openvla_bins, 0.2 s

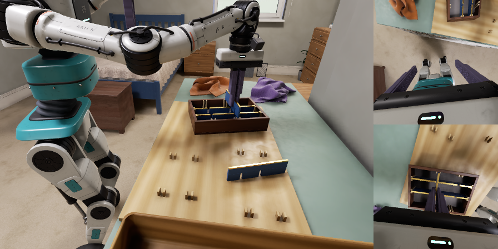R 155 -75 691, 0 86 51, -99 6 -10, 4. L -186 -305 722, 0 86 50, 18 50 -85, 128. Base. Camera 373, 0 -86 -50

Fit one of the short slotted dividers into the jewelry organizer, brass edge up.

128 134 132 128 128 128 1 128 128 128 128 128 128 255 128 128 128
